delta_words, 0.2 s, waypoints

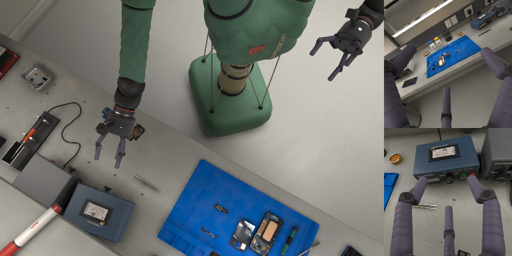R -246 900 190, -30 47 -83, -93 -35 14, 70. L 386 726 417, -65 9 -76, -76 -3 65, 102. Camera 1025, 1 95 31, 100 -1 0

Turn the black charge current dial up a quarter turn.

done
